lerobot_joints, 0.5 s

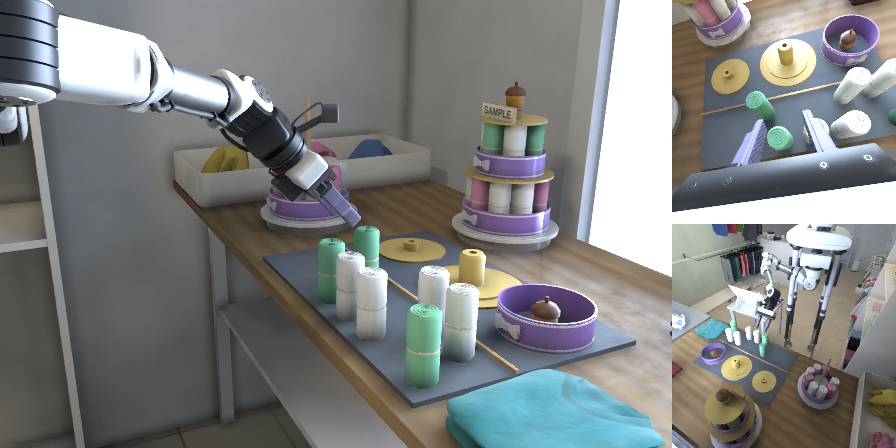R joints 104 105 -97 134 -122 49 63, 654 -252 161, 64 -19 -75, -27 -96 1, 51. Torso joints 647. Base. Camera 33 -964 449, 62 72 -31, 76 -65 0
{"j1.pos": 104.1, "j2.pos": 105.4, "j3.pos": -96.6, "j4.pos": 134.4, "j5.pos": -121.6, "j6.pos": 49.3, "j7.pos": 63.1, "grip.pos": 47, "t1.pos": 647.5, "forward.pos": 0.0, "left.pos": 0.0, "turn_left.pos": 0.0}

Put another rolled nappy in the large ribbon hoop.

{"j1.pos": 109.3, "j2.pos": 103.9, "j3.pos": -99.8, "j4.pos": 131.8, "j5.pos": -121.1, "j6.pos": 43.9, "j7.pos": 55.4, "grip.pos": 47, "t1.pos": 647.4, "forward.pos": 0.0, "left.pos": 0.0, "turn_left.pos": 0.0}
